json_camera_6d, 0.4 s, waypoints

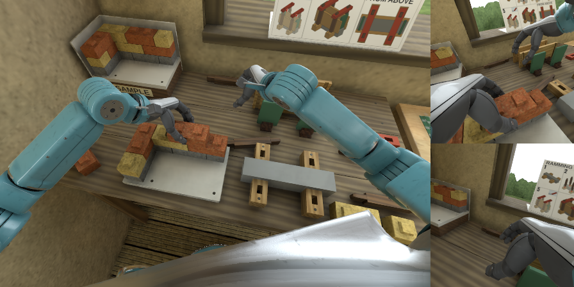R 71 -149 576, -45 28 85, 22 -89 40, 63, tips 15 8 125, 21 86 125, 4 86 125. L -79 -36 535, 47 64 61, -20 75 -63, 51, tips 16 -12 125, 21 -78 125, 4 -79 126. Base. Camera 547, 0 -54 -84
{"right": {"position": [0.071, -0.149, 0.576], "rotation": [-0.866, -0.372, -0.334, 0.224, -0.886, 0.405], "gripper": 0.063, "thumb": [0.015, 0.008, 0.125], "index": [0.021, 0.086, 0.125], "middle": [0.004, 0.086, 0.125]}, "left": {"position": [-0.079, -0.036, 0.535], "rotation": [0.860, -0.174, -0.480, -0.199, 0.752, -0.628], "gripper": 0.051, "thumb": [0.016, -0.012, 0.125], "index": [0.021, -0.078, 0.125], "middle": [0.004, -0.079, 0.126]}, "base": [0.000, 0.000, 0.000]}

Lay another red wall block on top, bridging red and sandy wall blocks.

{"right": {"position": [0.160, -0.136, 0.543], "rotation": [-0.867, -0.371, -0.333, 0.223, -0.886, 0.406], "gripper": 0.064, "thumb": [0.015, 0.007, 0.125], "index": [0.021, 0.086, 0.125], "middle": [0.004, 0.087, 0.125]}, "left": {"position": [-0.080, -0.043, 0.523], "rotation": [0.860, -0.174, -0.479, -0.198, 0.752, -0.629], "gripper": 0.067, "thumb": [0.016, -0.005, 0.125], "index": [0.021, -0.088, 0.125], "middle": [0.004, -0.089, 0.126]}, "base": [0.000, 0.000, 0.000]}
